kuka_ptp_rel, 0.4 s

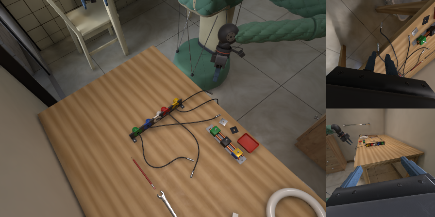R joints 33 67 -28 122 -53 37 -59, 680 -246 949, 35 92 -16, 93 -32 18, 110. L joints 118 100 -118 138 -118 80 163, 525 531 822, 43 18 -88, 74 49 46, 26. Torso joints 478. Camera 1079 892 1642, -27 -43 -86, -74 66 -10

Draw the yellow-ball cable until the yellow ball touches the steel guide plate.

L: PTP_REL {A1 0.11, A2 0.04, A3 0.89, A4 0.15, A5 0.76, A6 0.68, A7 -0.20}
